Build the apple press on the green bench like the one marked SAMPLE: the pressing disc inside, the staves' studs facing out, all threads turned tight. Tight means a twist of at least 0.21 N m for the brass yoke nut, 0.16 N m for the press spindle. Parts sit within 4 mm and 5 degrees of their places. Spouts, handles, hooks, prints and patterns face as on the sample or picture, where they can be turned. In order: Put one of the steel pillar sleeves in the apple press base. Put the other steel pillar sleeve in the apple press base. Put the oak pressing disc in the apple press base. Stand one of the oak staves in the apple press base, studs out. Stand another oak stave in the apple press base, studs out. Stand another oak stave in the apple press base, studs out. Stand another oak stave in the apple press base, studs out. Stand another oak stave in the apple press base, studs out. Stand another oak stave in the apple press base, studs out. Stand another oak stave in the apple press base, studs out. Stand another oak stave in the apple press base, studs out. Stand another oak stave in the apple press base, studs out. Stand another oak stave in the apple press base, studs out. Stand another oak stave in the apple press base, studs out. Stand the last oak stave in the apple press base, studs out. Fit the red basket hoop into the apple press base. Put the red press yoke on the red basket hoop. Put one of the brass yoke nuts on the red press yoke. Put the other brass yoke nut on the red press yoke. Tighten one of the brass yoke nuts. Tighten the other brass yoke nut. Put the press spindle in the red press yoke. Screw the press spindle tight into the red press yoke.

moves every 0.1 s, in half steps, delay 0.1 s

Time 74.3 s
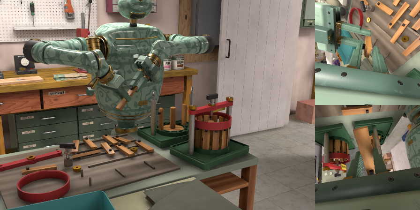C515 R470583579549573547431500572024e380539588 L476575584450566444547575546011e556537664

hold
hold
R503494503500500497518
L497504500500500500500
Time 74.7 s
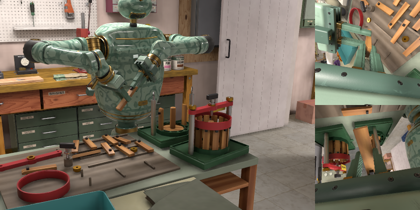C515 R470583579549573547430500572042e380539588 L475575584450566444547575546011e556538664

hold
hold
L501498501500502500500
R496494498 L508496503496508493500
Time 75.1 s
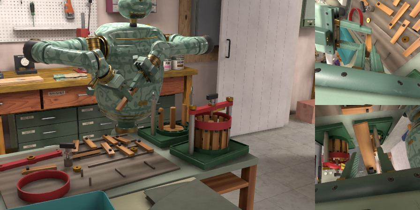C515 R470583579549573547430501572042e380539588 L475575584450566444548575545011e556538664

R490488495 L518496508492516483500
R482484490497496500500 L535496514485532467500
R473486489493492501500 L550494518480548456500
R466502493484484501500 L563492523475562444500
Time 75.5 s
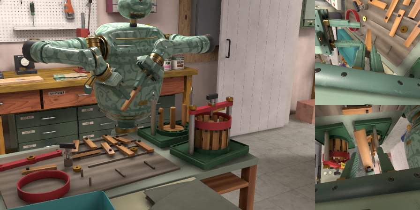C515 R466580577548575546428503569042e378538589 L484575586453572449575563520011e559537666

R460520502477474502497 L573492527472574438500
R456542512472466502500 L576494527473580437500
R454556519469460502500 L576500527475582439500
R454564521467456503500 L574506529476586440500
